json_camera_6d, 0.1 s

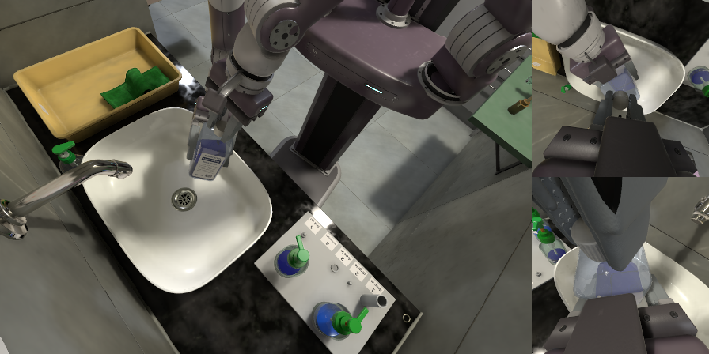R -127 -42 561, -21 98 5, -90 -17 -40, 67. L -84 -93 481, -43 45 78, 70 72 -3, 28. Base. Camera 1476, 13 -41 -90
{"right": {"position": [-0.127, -0.042, 0.561], "rotation": [0.383, 0.125, -0.915, -0.900, -0.175, -0.400], "gripper": 0.067}, "left": {"position": [-0.084, -0.093, 0.481], "rotation": [0.575, -0.532, 0.622, 0.698, 0.715, -0.034], "gripper": 0.028}, "base": [0.000, 0.000, 0.000]}

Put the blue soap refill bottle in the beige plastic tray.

{"right": {"position": [-0.127, -0.043, 0.561], "rotation": [0.388, 0.125, -0.913, -0.900, -0.162, -0.405], "gripper": 0.061}, "left": {"position": [-0.083, -0.093, 0.481], "rotation": [0.585, -0.519, 0.623, 0.687, 0.725, -0.042], "gripper": 0.018}, "base": [0.000, 0.000, 0.000]}
